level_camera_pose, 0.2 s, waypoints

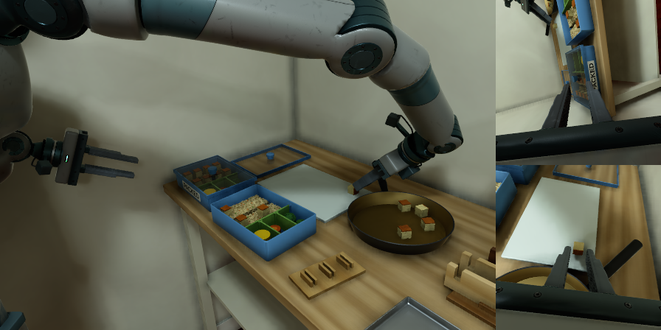R 269 460 848, -43 70 57, 80 0 60, 30. L -338 355 840, 82 44 37, -39 89 -22, 30. Base. Camera 512, -4 41 91, 100 9 0
R567615462457570557580500560030 L415589460582544537461589478030 B500500500

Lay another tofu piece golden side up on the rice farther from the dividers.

R564620465 L416589460
